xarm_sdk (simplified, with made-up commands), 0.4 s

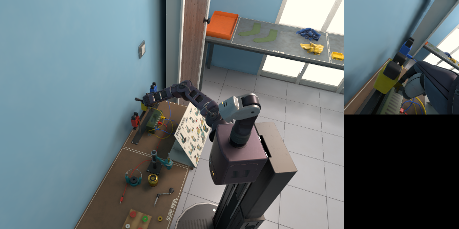R 365 -641 172, 17 -9 -98, -46 -89 1, 0, tips 12 30 104, 13 48 106, 6 38 53, -9 36 47, -18 35 42. Base. Camera 356 506 1373, -8 -66 -74, -99 10 2
arm.set_servo_cartesian([365.0, -641.4, 172.2, 179.7, -11.3, -27.0])
arm.set_gripper_position(0)
arm.move_thumb(12.3, 30.4, 104.2)
arm.move_index(13.3, 48.1, 105.8)
arm.move_middle(5.8, 37.7, 52.7)
arm.move_ring(-8.5, 35.8, 46.9)
arm.move_little(-18.3, 35.1, 42.4)
base.move(0.0, 0.0, 0.0)

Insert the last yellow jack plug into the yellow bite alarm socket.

arm.set_servo_cartesian([373.3, -642.4, 171.1, 179.8, -11.5, -26.8])
arm.move_thumb(21.3, 67.3, 82.2)
arm.move_index(23.2, 10.4, 78.8)
arm.move_ring(-8.7, 36.0, 46.7)
arm.move_little(-17.9, 35.1, 42.3)
base.move(0.1, 0.0, 0.0)
